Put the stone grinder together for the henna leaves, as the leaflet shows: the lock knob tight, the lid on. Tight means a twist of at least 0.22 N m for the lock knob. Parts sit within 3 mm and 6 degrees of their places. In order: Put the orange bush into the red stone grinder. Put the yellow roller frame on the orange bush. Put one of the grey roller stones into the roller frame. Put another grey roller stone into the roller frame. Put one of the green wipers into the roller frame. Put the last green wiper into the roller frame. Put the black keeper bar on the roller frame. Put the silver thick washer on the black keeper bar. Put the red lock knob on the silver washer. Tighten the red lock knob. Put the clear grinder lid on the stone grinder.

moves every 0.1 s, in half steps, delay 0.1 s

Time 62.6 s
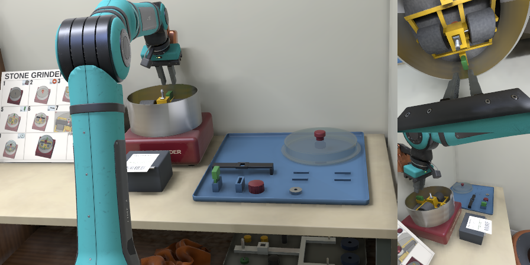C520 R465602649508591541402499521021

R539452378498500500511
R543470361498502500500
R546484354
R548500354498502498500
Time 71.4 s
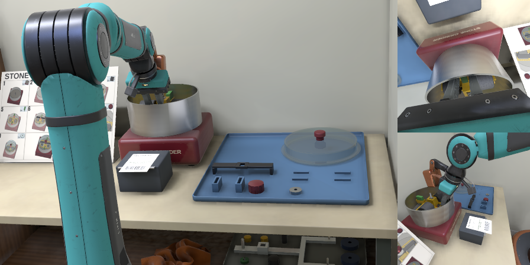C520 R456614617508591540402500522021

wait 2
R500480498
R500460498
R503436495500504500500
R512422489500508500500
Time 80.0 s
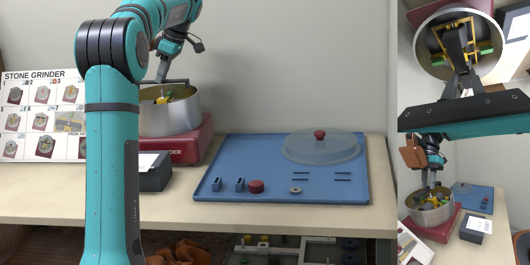C520 R459598634458590509478500402029

R498502498500500500500
hold
hold
hold
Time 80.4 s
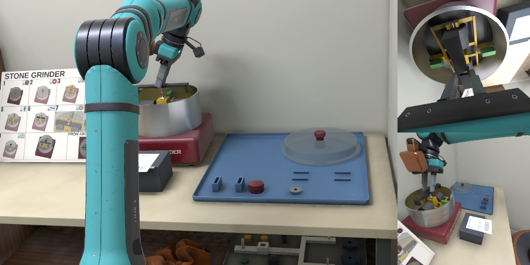C520 R458600634458590509479500402029

R499512496
R499528496500498502500
R500540498
R500538498
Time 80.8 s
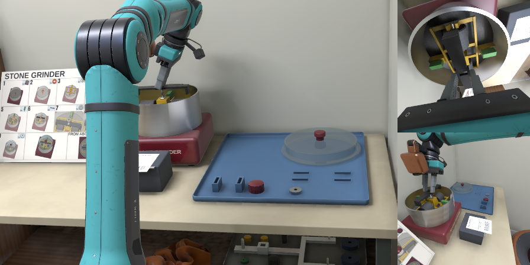C520 R458602634457590509479500402029

R498528498
R497518496
R498510498
R500506498
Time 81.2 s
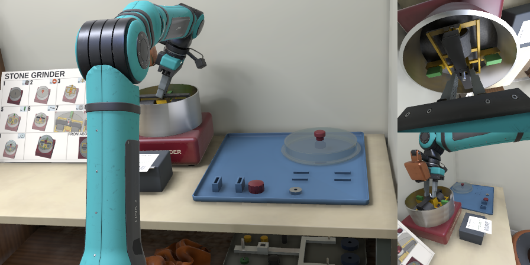C520 R458608634457590509479500402029

hold
R499500496
hold
hold
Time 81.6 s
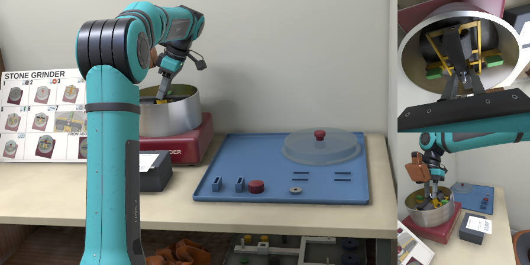C520 R459609634457590509479500402029

R498500498500500500510
R498500498500500500508
hold
hold
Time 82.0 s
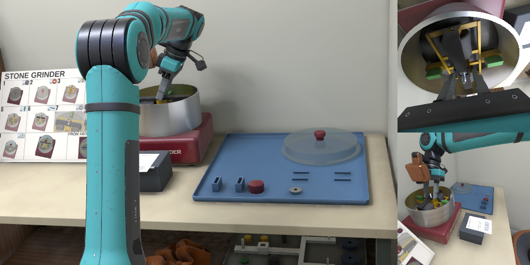C520 R459609634457590509479500402037

hold
hold
R499478496
R501460494
R511444484500504500500
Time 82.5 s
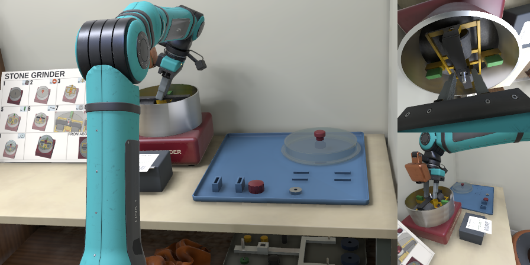C520 R458608634457590509479500402037

R525440471500508500500
R547446448500518500500
R566456427500530498511
R583472406501542498500
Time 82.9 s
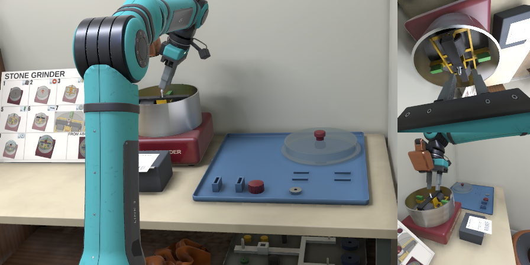C520 R464599629457590511473499404038

R594488394499550498500
R599504392499556498500
R598514395499558498500
R593520400499560498500
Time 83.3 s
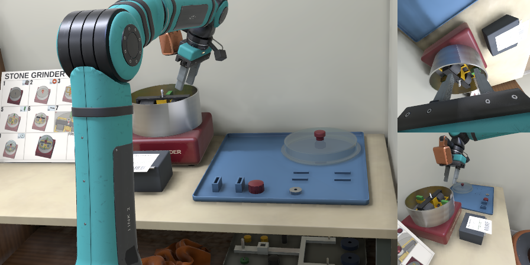C520 R480597612463590523446500416048

R589524404499560498500
R588526406499560498500
R586530408500560497500
R584532409500560497500
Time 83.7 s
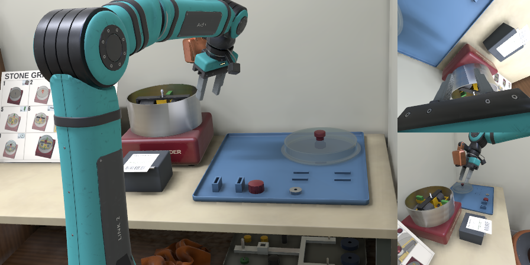C520 R495602596473590534421499439048

R583536409500560497500
R584538410498560496500
R585542410497560496500
R586546408499560497500
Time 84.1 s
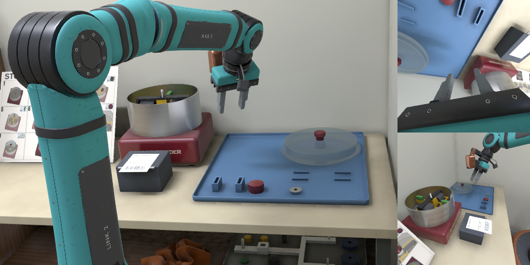C520 R510608581487590541404499470048

R587552406498560499500
R587560402498560500500
R590566402498560498500
R589576403498558498500
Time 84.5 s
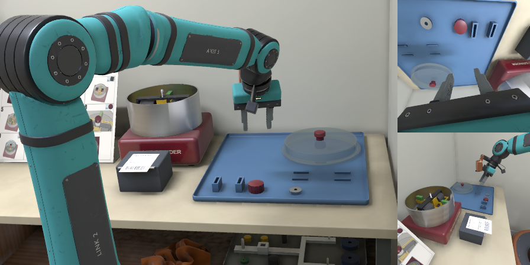C520 R525618565501591542400499505048

R585584405498554498500
R572590419498544498500
R556588435498534499500
R537576457499520498500
